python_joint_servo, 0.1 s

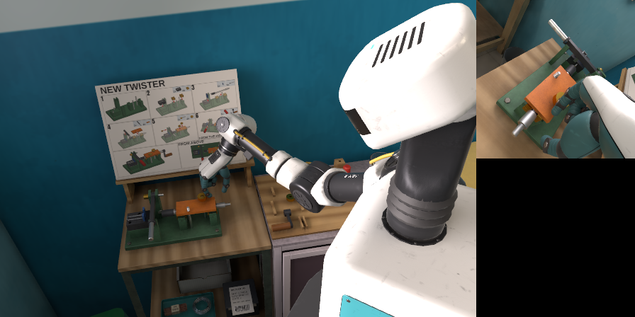R joints 43 24 59 51 -89 -64, 577 -348 109, 0 0 -100, 56 83 0, 19, tips 15 22 124, 16 68 125, 6 43 75, -10 40 66, -21 39 60. Torso joints 461. Base. Camera -39 363 911, 48 -65 -59, -83 -55 -7
arm.servo_j([0.756, 0.411, 1.038, 0.890, -1.553, -1.120])
arm.gripper.move(0.019)
arm.move_thumb(0.015, 0.022, 0.124)
arm.move_index(0.016, 0.068, 0.125)
arm.move_middle(0.006, 0.043, 0.075)
arm.move_ring(-0.010, 0.040, 0.066)
arm.move_little(-0.021, 0.039, 0.060)
torso.move(0.461)
base.move(0.000, 0.000, 0.000)

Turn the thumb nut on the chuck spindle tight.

arm.servo_j([0.732, 0.406, 1.081, 0.893, -1.561, -1.099])
arm.gripper.move(0.023)
arm.move_index(0.015, 0.076, 0.126)
arm.move_middle(0.006, 0.044, 0.074)
arm.move_ring(-0.010, 0.040, 0.065)
arm.move_little(-0.022, 0.039, 0.059)
